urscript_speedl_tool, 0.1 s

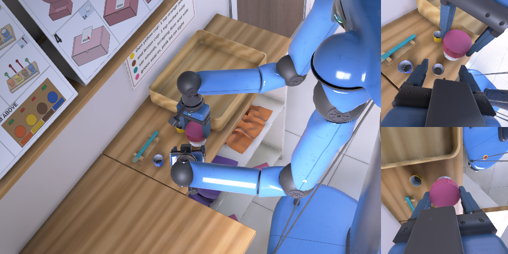R -122 1465 1109, 0 100 0, 87 0 -50, 70. L -146 1484 1035, 1 63 78, 100 0 -1, 78. Base. Camera 1554, -8 79 60, 100 10 0

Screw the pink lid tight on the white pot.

speedl(in_tool([0.005, 0.013, 0.075, 0.01, 0.00, -0.07]), a=5) # right
rq_move(90) # right
speedl(in_tool([-0.014, 0.005, -0.078, -0.01, -0.12, -0.02]), a=5) # left
rq_move(43) # left
set_base([0.000, 0.000, 0.00])
